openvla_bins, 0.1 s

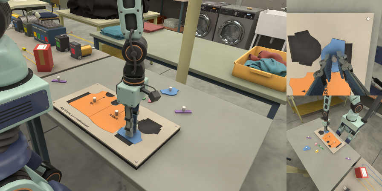R -40 114 712, -7 86 51, -41 45 -79, 15. Base. Camera 498, 7 -85 -52

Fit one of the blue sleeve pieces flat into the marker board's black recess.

128 128 128 128 128 128 43 128 128 128
